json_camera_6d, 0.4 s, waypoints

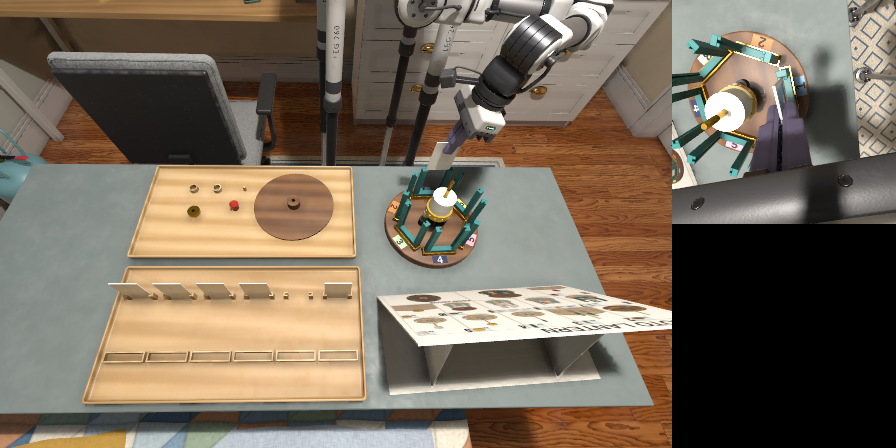R 236 -161 693, -27 50 82, -6 -86 51, 1. Base. Camera 1509, 2 -51 -86
{"arm": {"position": [0.236, -0.161, 0.693], "rotation": [-0.960, -0.092, -0.265, -0.057, -0.861, 0.505], "gripper": 0.001}, "base": [0.000, 0.000, 0.000]}

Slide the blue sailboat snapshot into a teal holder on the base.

{"arm": {"position": [0.235, -0.145, 0.720], "rotation": [-0.960, -0.092, -0.265, -0.057, -0.861, 0.505], "gripper": 0.000}, "base": [0.000, 0.000, -0.001]}
